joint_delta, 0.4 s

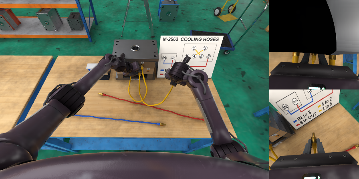R joints 15 19 -13 101 -42 -88 86, 566 -238 1004, 44 -26 -86, -50 -86 0, 17. L joints 54 4 -48 34 -43 -14 90, 697 -31 930, 40 -54 -74, 0 -81 59, 28. Torso joints 870. Base. Head 0 56. Camera 128 -1 1568, 55 0 -83, 0 -100 0

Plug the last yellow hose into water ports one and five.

R509494465506508525500483 L444585525687468437558500 B500500500
